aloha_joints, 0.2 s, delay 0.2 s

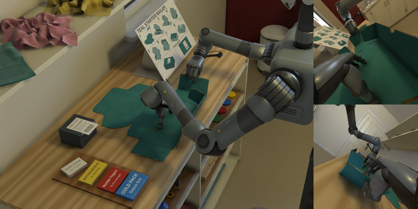R joints 24 34 -3 74 101 -92 -83, 551 -230 48, 2 49 -87, 1 87 49, 0, tips 17 34 107, 24 50 104, 6 46 64, -13 42 57. L joints 35 21 -31 83 64 -74 -48, 579 35 14, 0 -3 -100, -12 99 -3, 71, tips 17 15 121, 29 -102 125, 6 -44 75, -13 -40 67. Torso joints 737. Base. Camera -135 1408 1248, 38 -70 -60, -89 -45 -5
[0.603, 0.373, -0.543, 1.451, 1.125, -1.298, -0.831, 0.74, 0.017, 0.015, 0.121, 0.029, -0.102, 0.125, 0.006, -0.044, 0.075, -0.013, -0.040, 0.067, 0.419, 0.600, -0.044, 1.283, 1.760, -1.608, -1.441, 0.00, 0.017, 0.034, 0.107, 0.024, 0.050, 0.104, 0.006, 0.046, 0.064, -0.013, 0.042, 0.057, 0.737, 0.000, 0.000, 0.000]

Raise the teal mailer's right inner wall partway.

[0.608, 0.362, -0.572, 1.403, 1.105, -1.287, -0.847, 0.59, 0.016, 0.008, 0.122, 0.028, -0.091, 0.127, 0.006, -0.044, 0.075, -0.013, -0.040, 0.067, 0.421, 0.651, -0.124, 1.501, 1.635, -1.555, -1.239, 0.00, 0.019, 0.050, 0.100, 0.023, 0.043, 0.101, 0.006, 0.045, 0.063, -0.013, 0.043, 0.056, 0.736, 0.000, 0.000, 0.000]
